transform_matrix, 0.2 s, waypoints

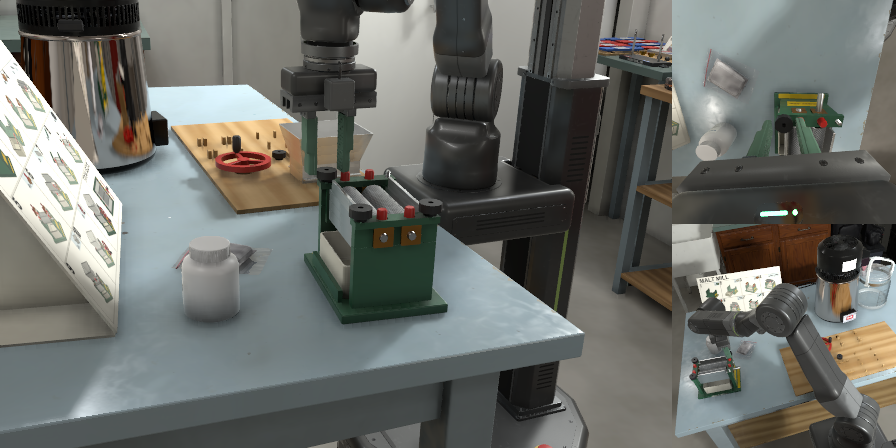R 484 369 974, 0 0 -100, -100 -1 0, 34. Base. Camera 823 1241 1256, -35 -86 -36, -93 37 3
matrix: 0.013 -1.000 0.000 0.484 -1.000 -0.013 0.002 0.369 -0.002 0.000 -1.000 0.974; gripper: 0.034
base: 0.000 0.000 0.000

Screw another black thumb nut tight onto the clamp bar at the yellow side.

matrix: 0.008 -1.000 -0.001 0.484 -1.000 -0.008 0.003 0.369 -0.003 0.001 -1.000 0.974; gripper: 0.041
